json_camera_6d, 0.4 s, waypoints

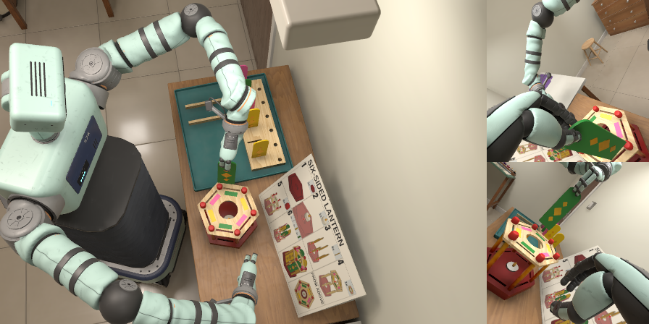R 12 297 1221, 3 7 100, 29 -95 6, 25, tips 13 21 104, 18 58 105, 3 59 105. L -45 1 1191, -4 42 91, 15 -89 42, 0, tips 13 -33 105, 20 -46 105, 6 -45 106. Base. Camera 1439, 2 -39 -92
{"right": {"position": [0.012, 0.297, 1.221], "rotation": [-0.956, -0.288, 0.053, 0.291, -0.955, 0.062], "gripper": 0.025, "thumb": [0.013, 0.021, 0.104], "index": [0.018, 0.058, 0.105], "middle": [0.003, 0.059, 0.105]}, "left": {"position": [-0.045, 0.001, 1.191], "rotation": [-0.989, -0.147, 0.030, 0.146, -0.894, 0.423], "gripper": 0.000, "thumb": [0.013, -0.033, 0.105], "index": [0.020, -0.046, 0.105], "middle": [0.006, -0.045, 0.106]}, "base": [0.000, 0.000, 0.000]}

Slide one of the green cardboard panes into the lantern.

{"right": {"position": [0.011, 0.296, 1.221], "rotation": [-0.956, -0.287, 0.053, 0.290, -0.955, 0.062], "gripper": 0.025, "thumb": [0.013, 0.021, 0.104], "index": [0.018, 0.058, 0.105], "middle": [0.004, 0.059, 0.105]}, "left": {"position": [-0.035, 0.015, 1.195], "rotation": [-0.988, -0.153, 0.038, 0.154, -0.889, 0.431], "gripper": 0.000, "thumb": [0.014, -0.043, 0.102], "index": [0.019, -0.042, 0.104], "middle": [0.005, -0.039, 0.104]}, "base": [0.000, 0.000, 0.000]}
